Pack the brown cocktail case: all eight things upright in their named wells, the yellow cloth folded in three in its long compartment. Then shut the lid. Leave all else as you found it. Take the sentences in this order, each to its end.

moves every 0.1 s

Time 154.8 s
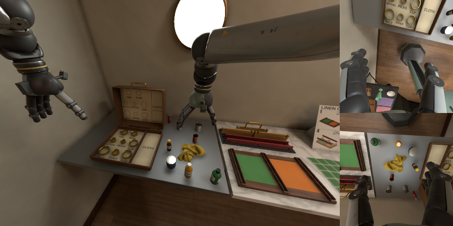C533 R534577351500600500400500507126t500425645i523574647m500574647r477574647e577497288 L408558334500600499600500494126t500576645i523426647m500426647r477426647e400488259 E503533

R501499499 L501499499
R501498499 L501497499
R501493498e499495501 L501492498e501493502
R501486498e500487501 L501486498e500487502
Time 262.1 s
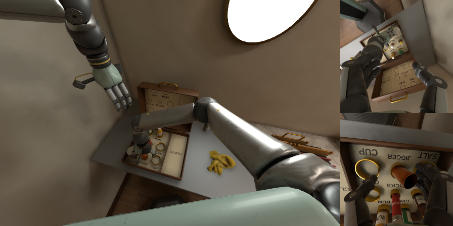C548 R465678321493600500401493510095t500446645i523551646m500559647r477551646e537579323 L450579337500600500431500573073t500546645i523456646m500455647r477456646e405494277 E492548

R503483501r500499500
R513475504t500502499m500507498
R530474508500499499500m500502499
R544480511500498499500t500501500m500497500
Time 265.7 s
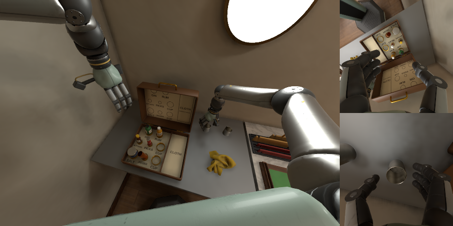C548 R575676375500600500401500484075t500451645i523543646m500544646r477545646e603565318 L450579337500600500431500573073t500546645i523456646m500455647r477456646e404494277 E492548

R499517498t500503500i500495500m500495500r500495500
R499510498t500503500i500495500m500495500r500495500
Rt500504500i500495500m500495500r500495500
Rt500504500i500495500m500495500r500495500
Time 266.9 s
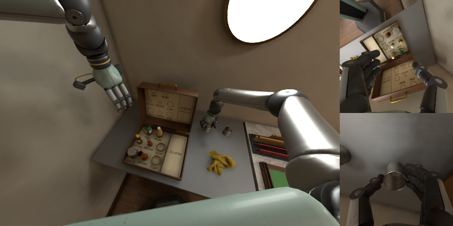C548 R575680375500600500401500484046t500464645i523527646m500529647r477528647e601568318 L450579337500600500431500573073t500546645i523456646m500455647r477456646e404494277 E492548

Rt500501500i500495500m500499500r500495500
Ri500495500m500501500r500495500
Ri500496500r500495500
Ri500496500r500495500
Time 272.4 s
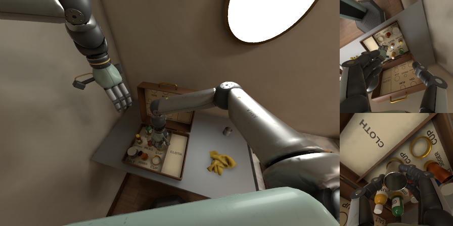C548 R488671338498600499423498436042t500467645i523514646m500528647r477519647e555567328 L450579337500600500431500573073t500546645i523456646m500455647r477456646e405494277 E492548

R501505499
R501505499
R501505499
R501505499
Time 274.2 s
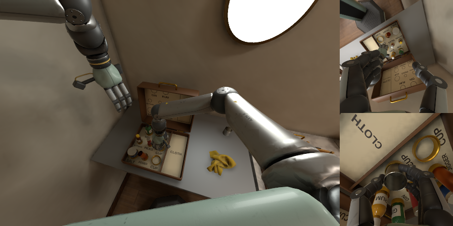C548 R489678338498600499423498436042t500468645i523513646m500528647r477519646e554572328 L450579337500600500431500573073t500546645i523456646m500455647r477456646e405494277 E492548

Ri500485494m500480494
hold
Rt500517496i500492497m500490498r500491497
Rt500501500i500499500m500499500r500499500
Rt500499500i500501500m500501500r500501500
hold
Rt500500499i500501500m500501500r500501500
Rt500499500
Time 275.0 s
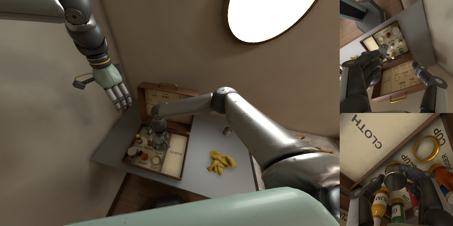C548 R489678338498600499423498436047t500465644i523515647m500530647r477521647e554572328 L450579337500600500431500573073t500546645i523456646m500455647r477456646e405494277 E492548

Rt500496500i500505500m500504500r500505500
Rt500491500i500514499m500509499r500513499
Rt500488500i500523499m500511500r500520499
Rt500488500i500523500m500511500r500518500
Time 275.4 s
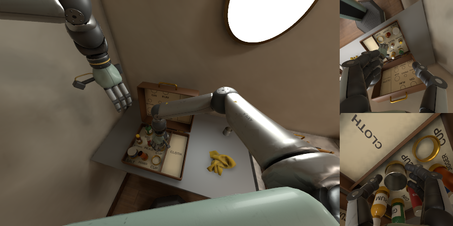C548 R489678338498600499423498436064t500457645i523531646m500539647r477536646e554572328 L450579337500600500431500573073t500546645i523456646m500455647r477456646e405494277 E492548

Rt500488500i500519500m500511500r500514500
Rt500488500i500515500m500511500r500511500
Rt500492500
Rt500496500i500505500m500503500
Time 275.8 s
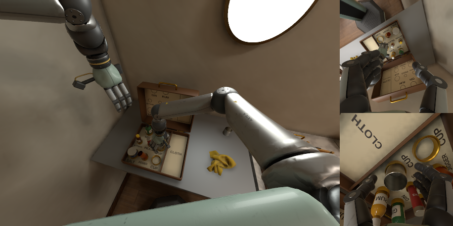C548 R489678338498600499423498436087t500445645i523549646m500550647r477549646e554572328 L450579337500600500431500573073t500546645i523456646m500455647r477456646e405494277 E492548

Rt500499500r500502500
Rt500502500
hold
Rt500503500
R502493500
R506481501500501500500
R518475504500502500500
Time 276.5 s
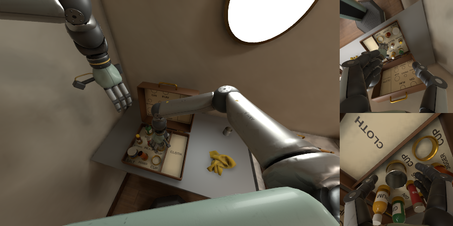C548 R489676338498600499423498436084t500448645i523549646m500550647r477549646e555570328 L450579337500600500431500573073t500546645i523456646m500455647r477456646e405494277 E492548

R536477507500504500500
R550484510500506500500
R555493512499507500500
R557498513499507499500e545492494
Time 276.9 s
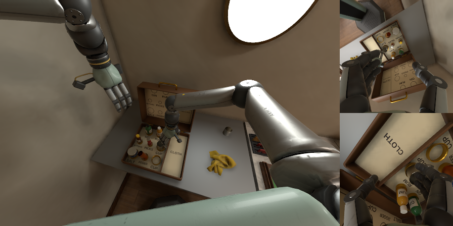C548 R508668342498600499418498443084t500448645i523549646m500550647r477549646e574565328 L450579337500600500431500573073t500546645i523456646m500455647r477456646e405494277 E492548

R556500512500507499500
R555499512500507500500
R555499512500506500500
R555499512500506499500
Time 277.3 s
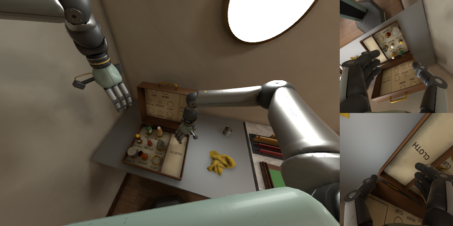C548 R532668348498600499413498452084t500448645i523549646m500550647r477549646e593562323 L450579337500600500431500573073t500546645i523456646m500455647r477456646e405494277 E492548

R555499512500507499500e533495485
R555499512501507499500e530493485
R555499512501507499500
R555500512500507499500
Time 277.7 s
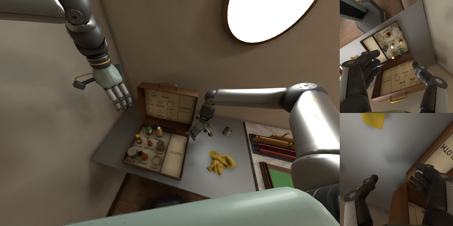C548 R556668353499600499408499461084t500448645i523549646m500550647r477549646e608560315 L450579337500600500431500573073t500546645i523456646m500455647r477456646e404494277 E492548

R554499512500507500500
R555498512500507500500
R556498512501507499500
R554499512501506499500e513495489
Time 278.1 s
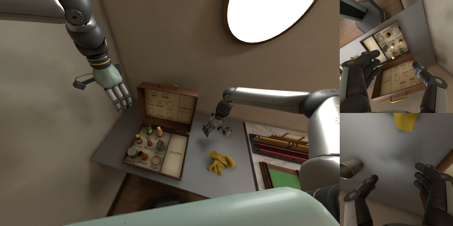C548 R580668359499600499404499471084t500448645i523549646m500550647r477549646e618560307 L450579337500600500431500573073t500546645i523456646m500455647r477456646e404494277 E492548

R554499512500506499500e509496492
R552498511500507499500
R548499510500506499500
R541498508500505499500
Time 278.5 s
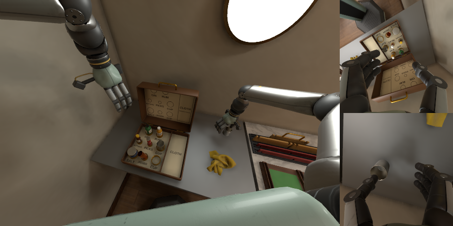C548 R600668363499600499402499479084t500448645i523549646m500550647r477549646e622559303 L450579337500600500431500573073t500546645i523456646m500455647r477456646e404494277 E492548

R530499506500504499500
R519499503
R507499501501501500500
R500498499
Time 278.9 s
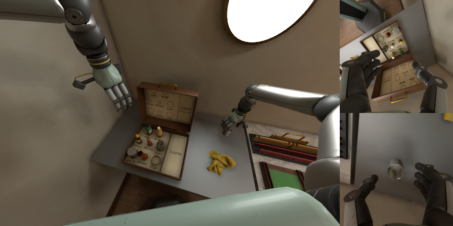C548 R612668366499600499401499484084t500448645i523549646m500550647r477549646e623559302 L450579337500600500431500573073t500546645i523456646m500455647r477456646e404494277 E492548

hold
hold
hold
hold
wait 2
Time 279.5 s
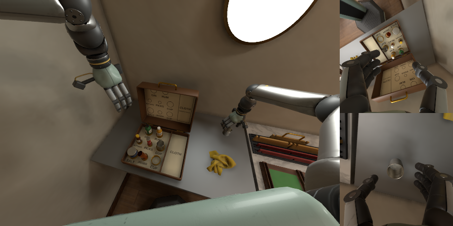C548 R611667366500600500401499484084t500448645i523549646m500550647r477549646e623559302 L450579337500600500431500573073t500546645i523456646m500455647r477456646e404494277 E492548

R499507500t500504500i500496500m500497500r500496500
R500516501t500505500i500495500m500495500r500495500
R501521501500500499500i500494500r500495500
R500522500t500503500i500495500m500495500r500495500
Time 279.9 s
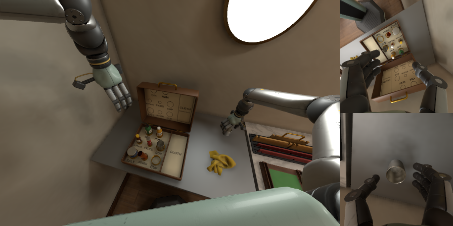C548 R612675367500600500401500484076t500452645i523544646m500546647r477545646e621562304 L450579337500600500431500573073t500546645i523456646m500455647r477456646e404494277 E492548

R500518499t500502500i500495500m500495500r500495500
R499512499t500503500i500495500m500495500r500495500
R499506498t500503500i500495500m500495500r500495500
Rt500504500i500495500m500495500r500495500
